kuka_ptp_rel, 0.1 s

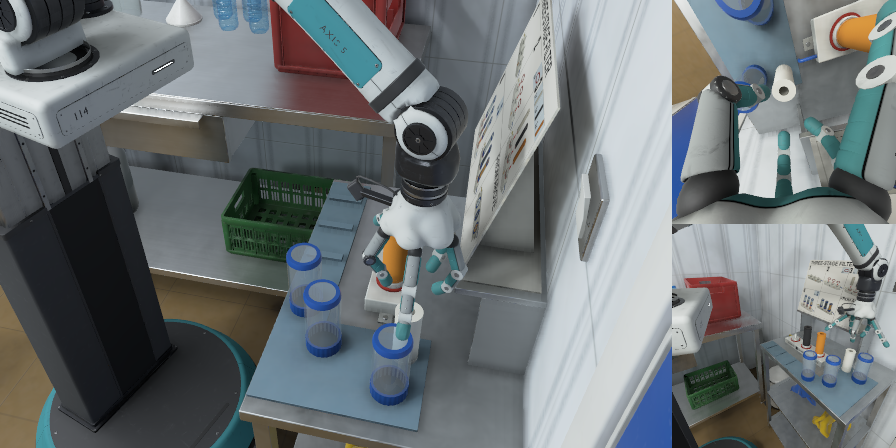R joints -2 53 76 0 51 -33, 706 25 187, 0 0 -100, 82 57 0, 58, tips 0 -39 146, 112 -36 130, 21 29 146, -21 29 146, -112 -36 130. Torso joints 865. Base. Camera 920 -559 807, -39 66 -65, 86 50 -1

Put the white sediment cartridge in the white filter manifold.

PTP_REL {A1 0.01, A2 0.72, A3 -0.26, A4 0.00, A5 -0.46, A6 -0.01}
GRIP(59.0)
SET_thumb({thumb_x 0.0, thumb_y -2.4, thumb_z 1.7})
SET_index({index_x 1.6, index_y -1.3, index_z -1.1})
SET_middle({middle_x 2.3, middle_y 3.1, middle_z 1.8})
SET_ring({ring_x -1.9, ring_y 3.1, ring_z 1.2})
SET_little({little_x -1.3, little_y -0.8, little_z -1.7})
